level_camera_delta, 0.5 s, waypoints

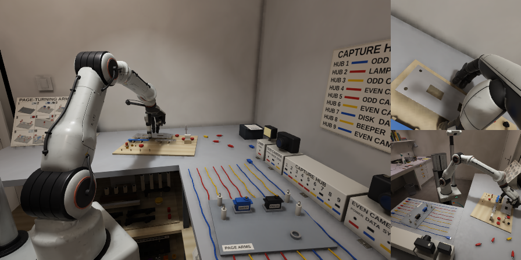R -269 336 1135, -1 100 -1, 7 1 100, 95, tips 21 8 177, 34 124 178, 9 125 178, -14 57 93, -30 55 85. Base. Camera 380, 0 27 96, 100 0 0

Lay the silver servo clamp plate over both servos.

R499513500500500500500t500500500i500500500m500500500r500500500l500500500 B500500500
